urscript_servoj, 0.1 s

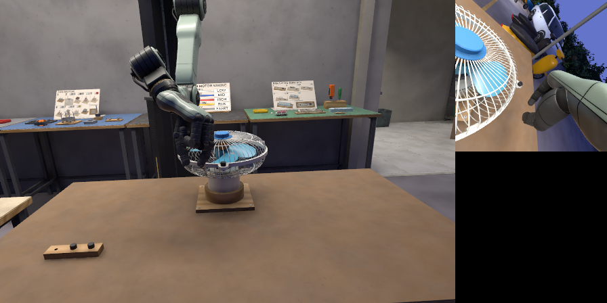R joints 49 24 92 33 -89 -69, 565 -379 191, 15 -22 -97, 92 40 5, 9, tips 20 36 148, 21 77 150, 8 53 83, -14 50 73. Torso joints 785. Base. Camera 1068 -724 390, -71 64 -29, 68 73 -4
servoj([0.8501, 0.4255, 1.6030, 0.5770, -1.5480, -1.2105])
rq_move(235)
set_thumb([0.020, 0.036, 0.148])
set_index([0.021, 0.077, 0.150])
set_middle([0.008, 0.053, 0.083])
set_ring([-0.014, 0.050, 0.073])
set_torso([0.785])
set_base([0.000, 0.000, 0.0000])

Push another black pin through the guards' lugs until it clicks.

servoj([0.8921, 0.4083, 1.5764, 0.5194, -1.4570, -1.1470])
rq_move(232)
set_thumb([0.019, 0.036, 0.148])
set_index([0.020, 0.077, 0.150])
set_middle([0.008, 0.053, 0.087])
set_ring([-0.014, 0.049, 0.079])
